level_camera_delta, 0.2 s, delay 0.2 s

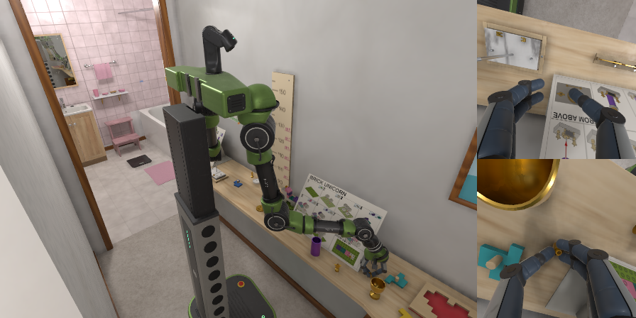R 521 1008 785, -1 100 0, -92 0 40, 3, tips 0 -11 144, 12 8 146, -12 10 146. L -273 870 1796, 0 100 0, -70 0 72, 37, tips 0 28 146, 12 -27 147, -12 -27 146. Base. Camera 1893, -2 47 88, 100 5 0

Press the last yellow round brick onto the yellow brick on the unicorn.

R482445509499503500497t500511495i500492497m500490496 L500500500500500500501t500500500i500500500m500500500 B500500500
